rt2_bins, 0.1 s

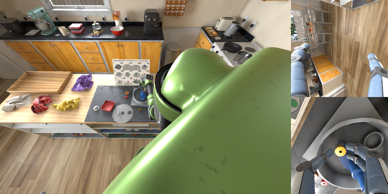R 493 -586 73, 0 1 -100, -99 17 0, 27, tips 0 -23 145, 12 21 146, -12 21 146. L 408 408 267, 71 41 -57, -49 -28 -82, 126, tips 0 75 145, 12 -74 147, -12 -74 147. Base. Head -54 56. Camera 74 -58 922, 33 -45 -83, -81 -59 0

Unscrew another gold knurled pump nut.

0 128 128 128 128 128 128 200 128 128 128 128 128 128 128 128 128 128 128 128 128 128 128 0 128 128 128 128 128 128 128 128 128 128 128 128 128 128
